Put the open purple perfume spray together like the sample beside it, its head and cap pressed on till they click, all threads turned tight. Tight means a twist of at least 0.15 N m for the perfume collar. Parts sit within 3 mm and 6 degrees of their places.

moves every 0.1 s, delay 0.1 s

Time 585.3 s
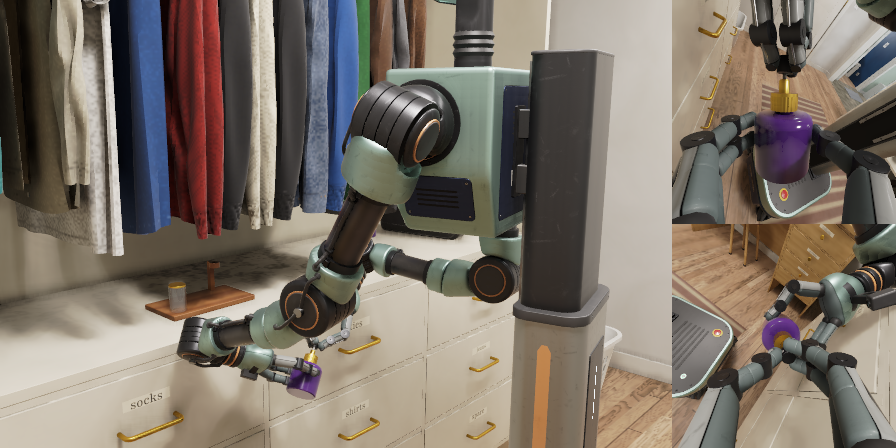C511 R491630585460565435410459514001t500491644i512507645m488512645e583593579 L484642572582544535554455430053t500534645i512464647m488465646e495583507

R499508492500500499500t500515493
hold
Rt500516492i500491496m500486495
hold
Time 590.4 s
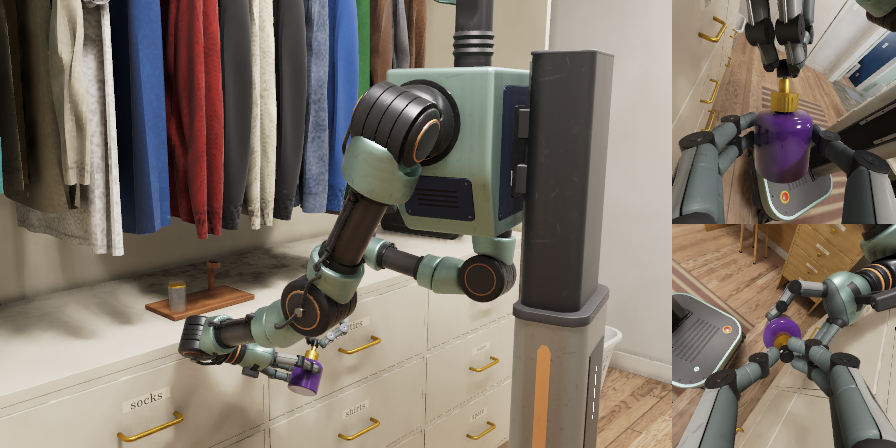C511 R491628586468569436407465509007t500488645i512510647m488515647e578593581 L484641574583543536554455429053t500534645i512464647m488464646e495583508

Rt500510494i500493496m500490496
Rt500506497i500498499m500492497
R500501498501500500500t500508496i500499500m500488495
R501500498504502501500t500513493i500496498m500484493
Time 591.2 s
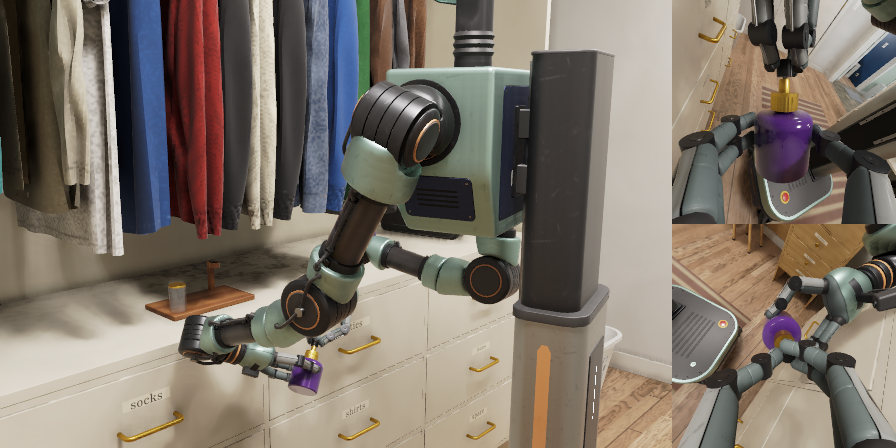C511 R491628586464573442408462510000t500491643i512503643m488515646e580593576 L484641574583543536554456429053t500534645i512464647m488464646e495583508

Ri500498500m500481492 L500500499
hold
Rt500512494i500500501m500481492
Rt500512495i500501501m500482493
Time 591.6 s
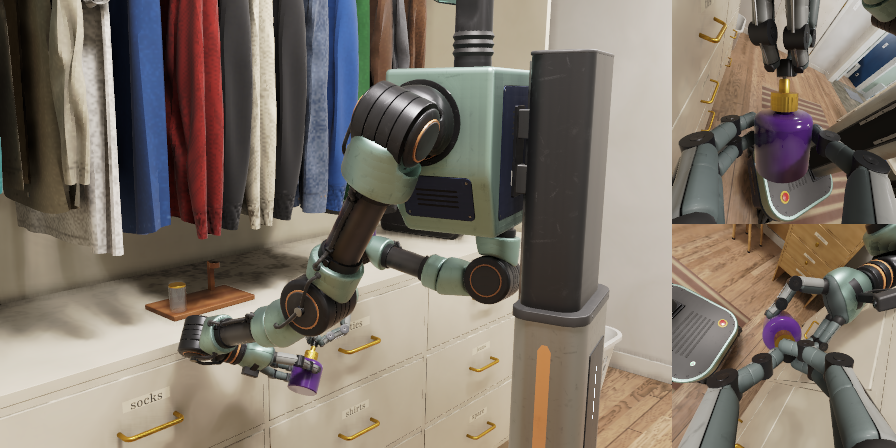C511 R491628586464572441408462510000t500492643i512502643m488515646e580593576 L484641574583543536554455429053t500534645i512464647m488464646e495583508

Rt500511495
R501499499t500510496i500502501m500483493
R501498500t500509496i500503501m500484493
Rt500508497i500504502m500484494
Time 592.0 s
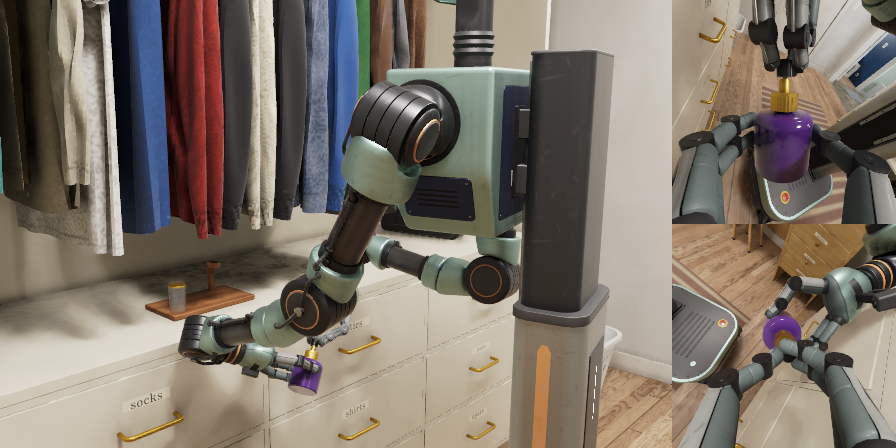C511 R491628586464573441408462510001t500491644i512503644m488515647e580593577 L484641574583543536554456429053t500534645i512464647m488464646e495583508

Rt500509496i500502501
Rt500511495i500499500m500483493
Rm500484494
Rt500510495i500501500m500486494
Rt500509496i500502501m500486495
Rt500508497i500504502m500487495
Rt500507497
hold
Rt500503499i500501501m500494498
R501499500t500500499i500499500m500499500
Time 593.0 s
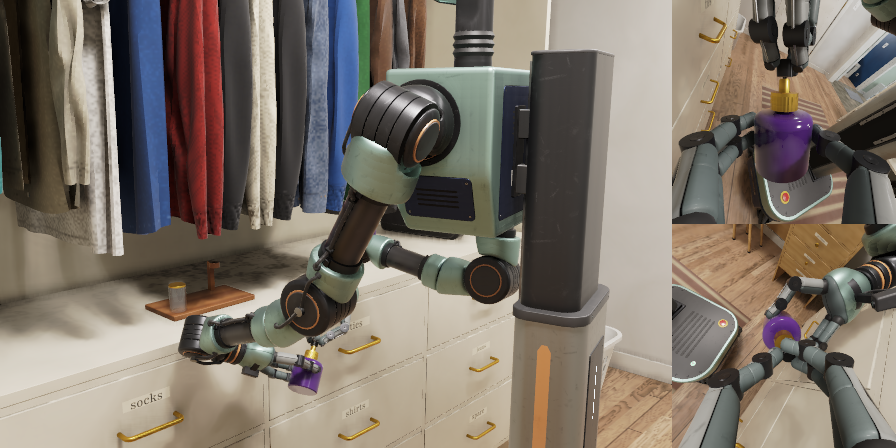C511 R491628586464572441408462510002t500491645i512505645m488515647e580593577 L484641574583543536554456429053t500534645i512464647m488464646e495583508

Rt500499500i500501500m500501500
R501499500t500498500i500503500m500503500
R502497501t500496500i500505500m500504499
R503494503t500491500i500513500m500507499
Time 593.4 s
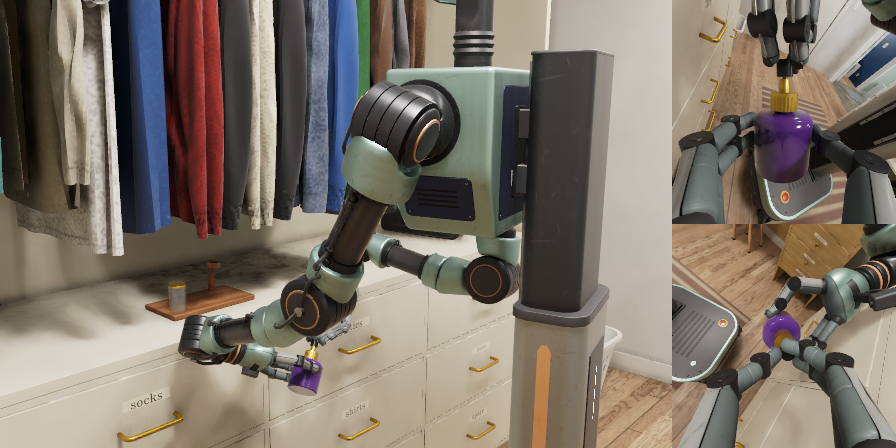C511 R491627587464572441408462510007t500488645i512506645m488518647e580593578 L484641574583544536554455429053t500534645i512464647m488464646e495583508

R502495503t500489500i500514501
R501498501i500512501m500503500
hold
Ri500504501m500499500
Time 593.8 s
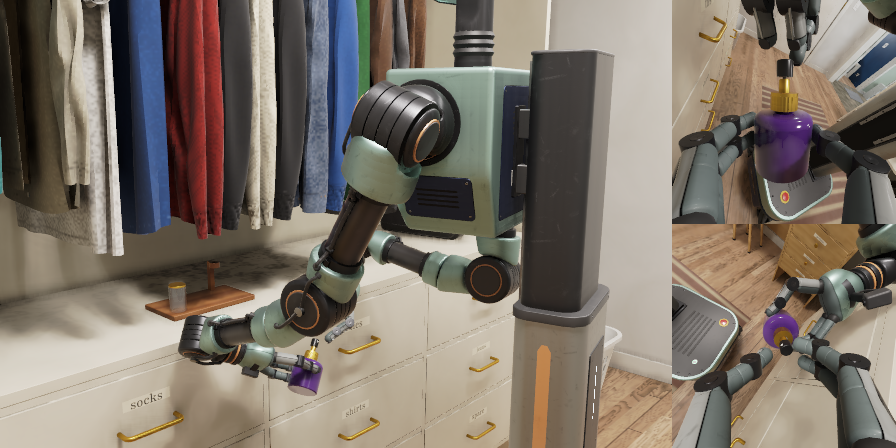C511 R492625588464573441408462510027t500478645i512520646m488523647e581593579 L484641574583543536554455429053t500534645i512464647m488464646e495583508

hold
hold
R503494504499501501500t500491500i500509500m500508500
R504487510498502502500t500485500i500515500m500515500
R501486513495505504500i500514500
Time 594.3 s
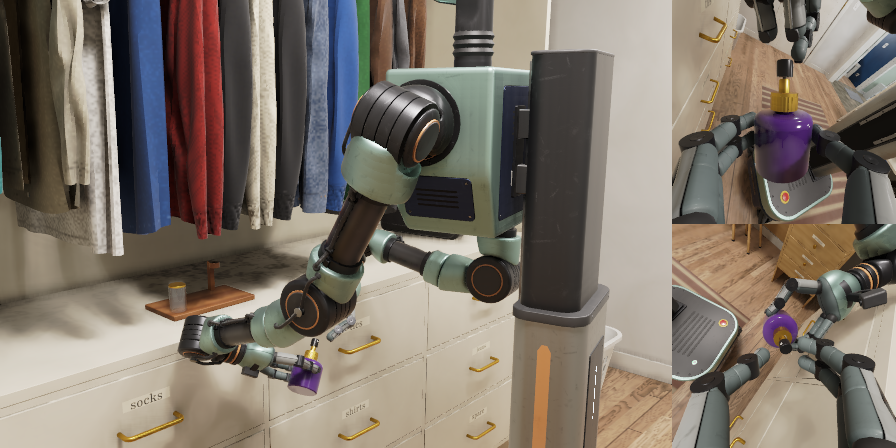C511 R492623591462571441409461512041t500470645i512528646m488528647e583593582 L484641574583543536554455429053t500534645i512464647m488464646e495583508

R494487512491509507500
R482490511485513509500
R470492510481516509500
R458492511480518509500
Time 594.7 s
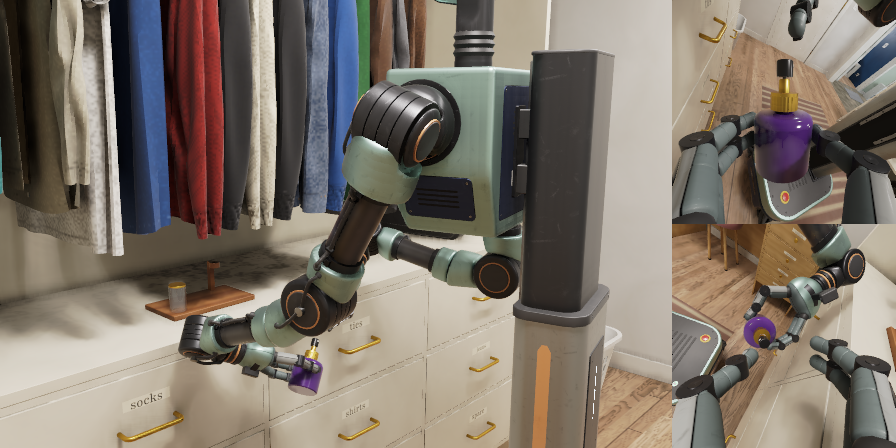C511 R485617596445554437417457535057t500463645i512537646m488537647e587593591 L484641574583543536554455429053t500534645i512464647m488464646e495583508

R450491512480518508500
R448491511481516505500
R447491511483515502500
R446490512484514501500
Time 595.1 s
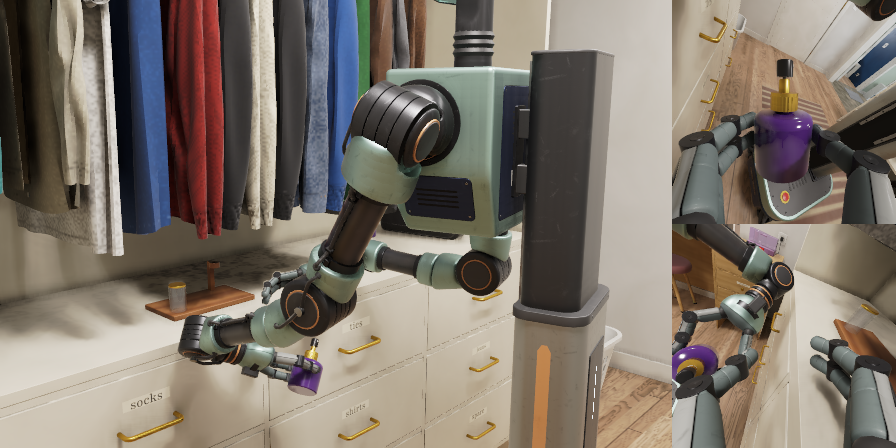C511 R463613601427532440432465564057t500463645i512537646m488537647e575592593 L484641574583543536554455429053t500534645i512464647m488464646e495583508

R445489512484514500500
R445489511484514500500
R446490509484514499500
R449492506485514499500
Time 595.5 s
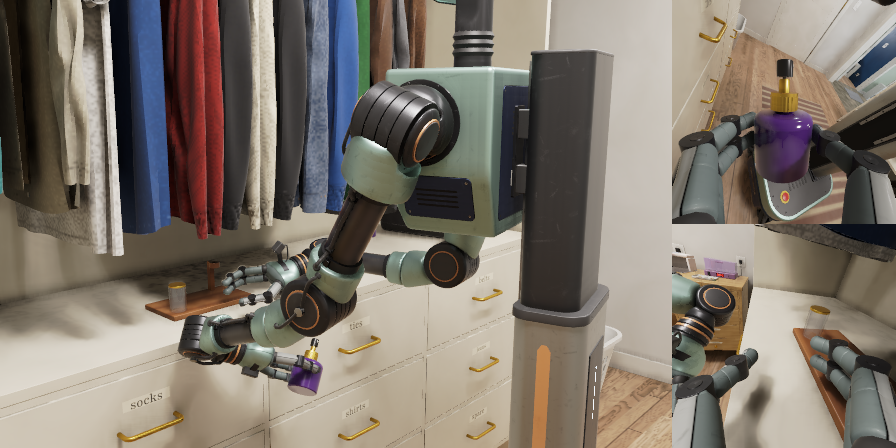C511 R440608607416519449446483582057t500463645i512537646m488537647e558588595 L484641574583543536554455429053t500534645i512464647m488464646e495583508

R453493502486513499500
R466497498489510499500
R477499495492507499500
R490501495496504499500
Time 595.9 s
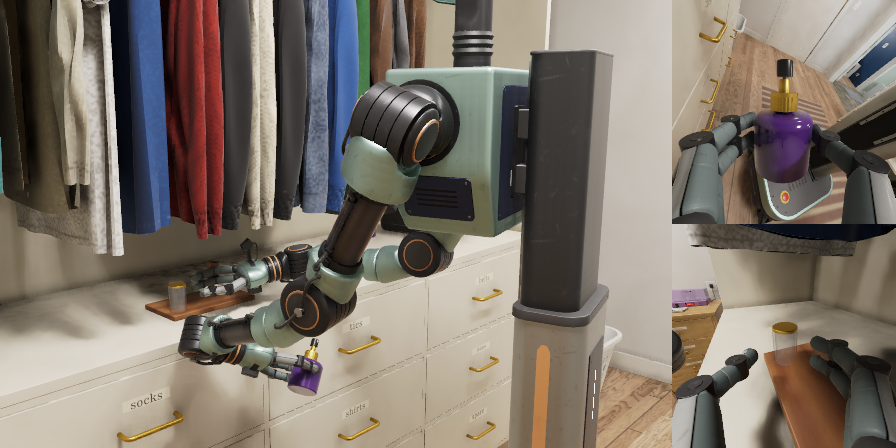C511 R424607607410513459458499591057t500463645i512537646m488537647e547583594 L484641574583543536554455429053t500534645i512464647m488464646e495583508

hold
R501500498
hold
hold
hold
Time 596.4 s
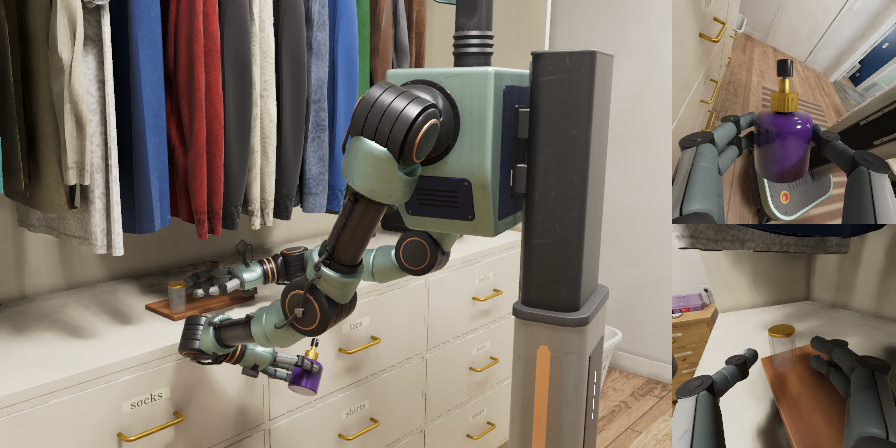C511 R423607607409513460460500591057t500463645i512537646m488537647e547583593 L484641574583543536554455429053t500534645i512464647m488464646e495583508

hold
R502499498
R502498498
hold
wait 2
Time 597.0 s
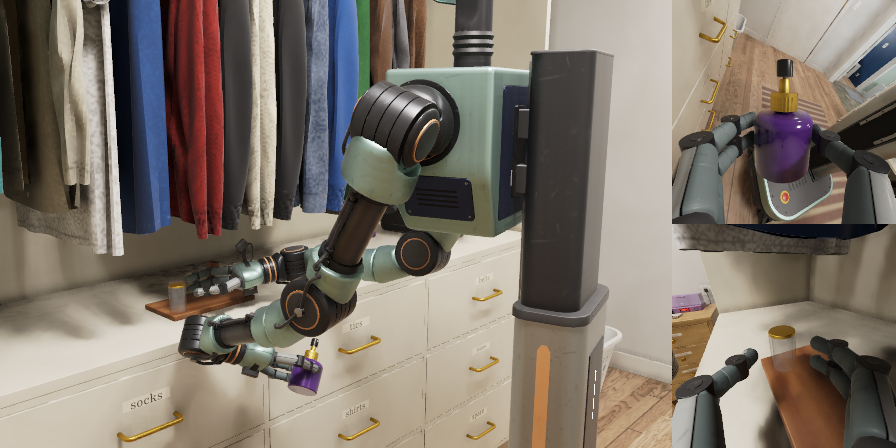C511 R423606607409513460459500591057t500463645i512537646m488537647e547583593 L484641574583543536554455429053t500534645i512464647m488464646e495583508

R495502494t500505500i500495500m500495500
R489503491
R486502490i500495500m500495500
R488502491t500504500i500495500m500495500
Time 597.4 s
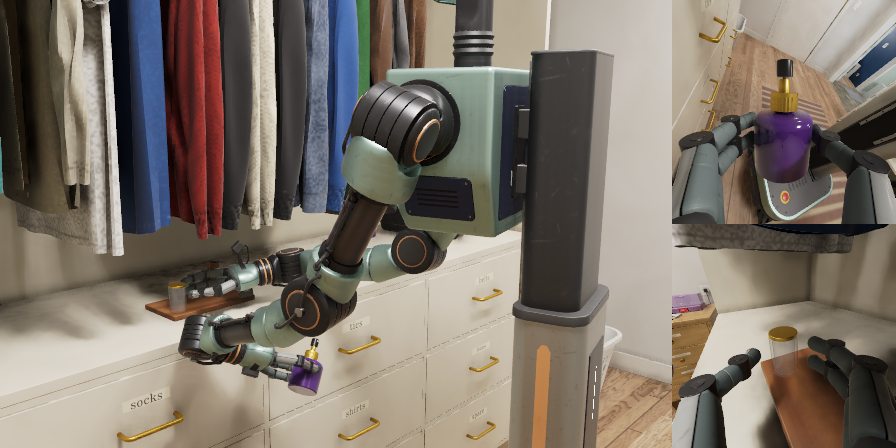C511 R419608605409513460459500591049t500467645i512533646m488533647e543581593 L484641574583543536554455429053t500534645i512464647m488464646e495583508

R490501492t500504500i500495500m500495500
R491501493t500504500i500495500m500495500
R492500494t500504500i500495500m500495500
R493500494t500504500i500495500m500495500
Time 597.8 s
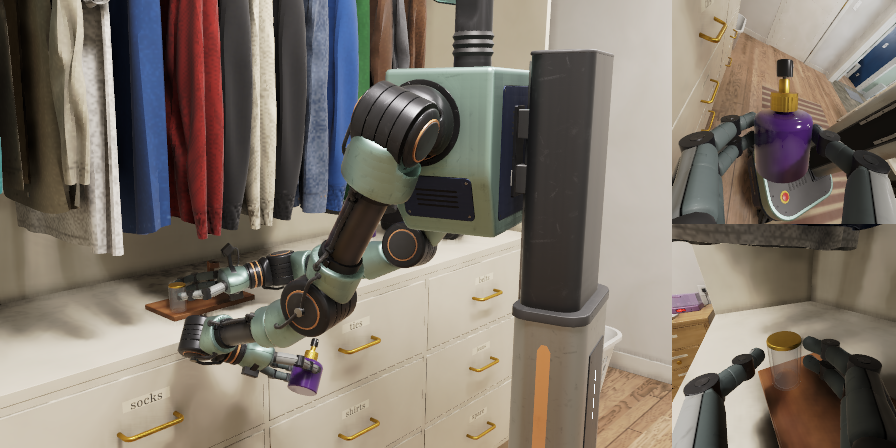C511 R415608602409513460459500591039t500471645i512527646m488527647e539579593 L484641574583543536554455429053t500534645i512464647m488464646e495583508

R496500495t500504500i500495500m500495500
Rt500504500i500495500m500495500
Rt500499500i500495500m500499500
Rt500507498i500495498m500494498
Rt500522491i500485494m500483494
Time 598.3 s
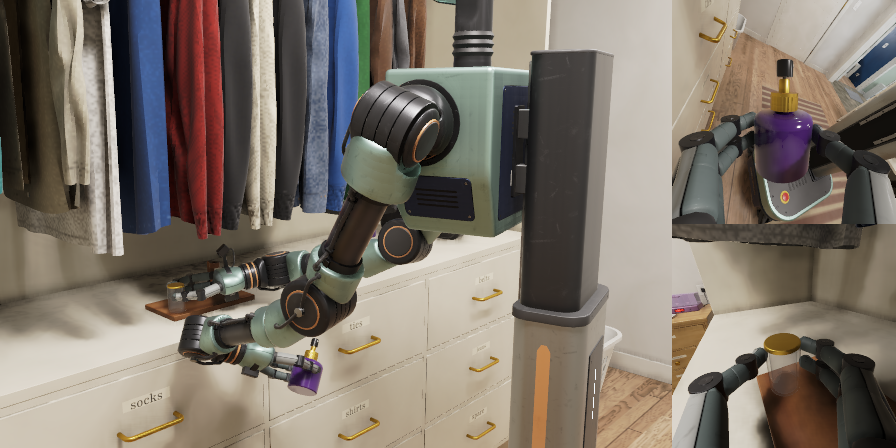C511 R413608602409513460460500591033t500473645i512523647m488524647e538578594 L484641574583543536554455429053t500534645i512464647m488464646e495583508

Rt500535483i500475489m500474489
Rt500537481i500473488m500472488
Rt500535482m500471488
Ri500473489
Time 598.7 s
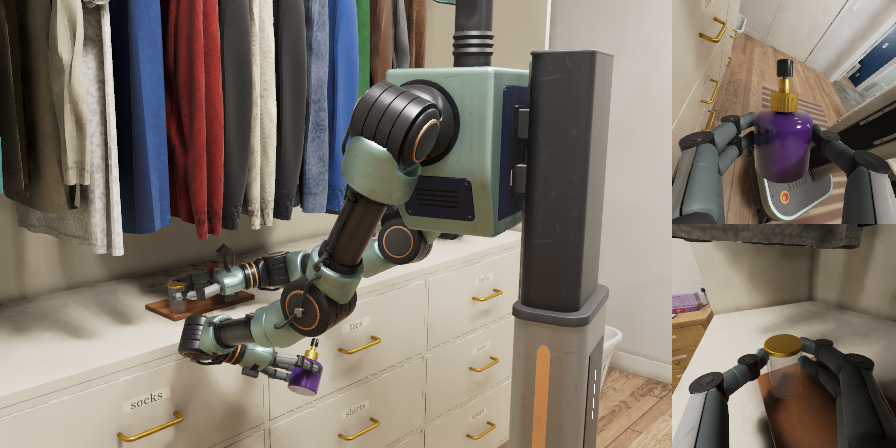C511 R413608601409513460459500591027t500478644i512521645m488522646e538578593 L484641574583543536554455429053t500534645i512464647m488464646e495583508

Rt500533483
R503496500
R507490501
R513486502499498501500 L501499499501499500500
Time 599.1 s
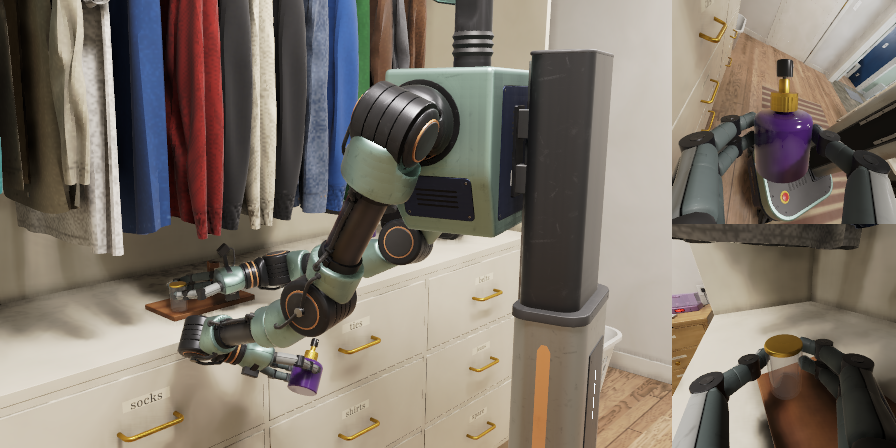C511 R414607602409513460460500591027t500478644i512521646m488522646e539579593 L484641574583543536554455429053t500534645i512464647m488464646e495583508

R519485501496494502500 L500498499502498500500
R529488498494493503500 L497496499505495500500
R541491493493495504500 L492492501510489500500
R551495487492497504500 L489489502514484501500
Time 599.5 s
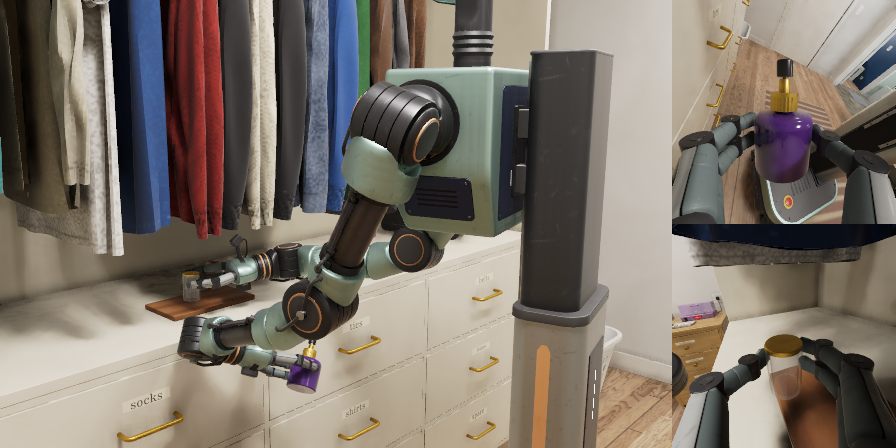C511 R426602602412507453453505588027t500478644i512521646m488522646e548584592 L482639575579541545560461430053t500534645i512464647m488464646e497585505

R554494483493499504500 L489486504517481501500
R556495481492501503500 L488485504518479501500
R557495481491502503500 L487484505519478501500
R555492482492501502500 L486484504518479501500
